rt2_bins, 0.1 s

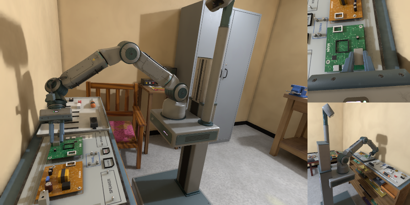R 683 206 53, -2 64 -77, 100 1 -2, 21. Base. Camera 574 871 417, -38 -88 -30, -93 37 9

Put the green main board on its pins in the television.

0 128 128 127 128 128 128 232 128 128 128
